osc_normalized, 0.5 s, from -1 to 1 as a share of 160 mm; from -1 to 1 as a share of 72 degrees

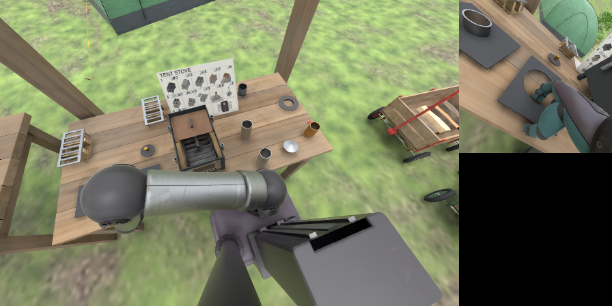R 242 478 14, 0 0 -100, 100 0 0, 56, tips 15 11 124, 23 82 125, 6 82 125, -10 40 66, -21 39 59. Base. Camera -1 136 801, 41 -14 -90, -32 -95 0

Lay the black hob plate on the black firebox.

[0.000, 0.000, 0.000, 0.000, 0.000, 0.000, 0.32, 0.004, 0.045, 0.000, 0.000, -0.049, 0.000, -0.001, -0.051, -0.004, 0.000, 0.000, 0.000, 0.000, 0.000, 0.000, 0.000, 0.000, 0.000]
